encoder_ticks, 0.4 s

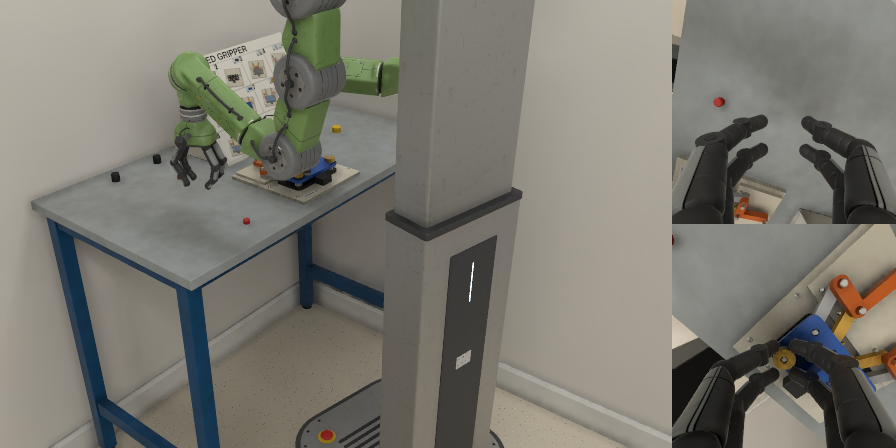R joints -37 -32 81 43 144 112 -152, 376 23 62, 0 0 -100, 88 -47 0, 9, tips 19 -12 147, 18 14 147, -18 13 147, -18 -14 147. L joints 12 1 6 110 110 159 -46, 423 269 91, 1 0 -100, 81 59 0, 36, tips 18 26 146, 18 -26 147, -18 -27 147, -18 27 147. Torso joints 830. Base. Camera -922 957 776, 68 -55 -48, -63 -77 -1
1632,1685,2967,2537,3682,3321,320,9,19,-12,147,18,14,147,-18,13,147,-18,-14,147,2183,2061,2115,3301,3302,3860,1528,36,18,26,146,18,-26,147,-18,-27,147,-18,27,147,830,0,0,2048

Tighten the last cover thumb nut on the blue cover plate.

1633,1699,2951,2530,3687,3314,339,0,19,-4,147,18,6,147,-18,10,147,-18,-12,146,2182,2061,2115,3301,3302,3860,1528,37,18,27,146,18,-26,147,-18,-27,147,-18,27,147,830,0,0,2048
